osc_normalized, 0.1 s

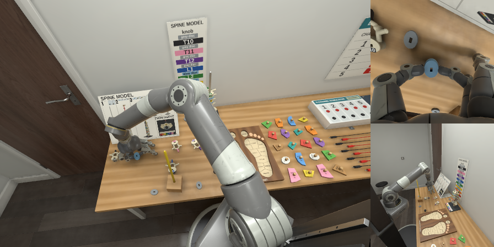R 680 23 22, -1 -2 -100, -43 -90 2, 29, tips 0 -29 158, 30 102 173, 0 23 160, -30 99 174. Base. Camera 122 156 858, 46 -44 -77, -76 -64 -8

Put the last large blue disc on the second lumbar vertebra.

[0.000, 0.002, 0.081, 0.000, 0.000, 0.000, 0.81, 0.000, 0.000, 0.000, 0.000, 0.000, 0.000, 0.000, 0.000, 0.000, 0.000, -0.013, 0.004, 0.000, 0.000, 0.000]
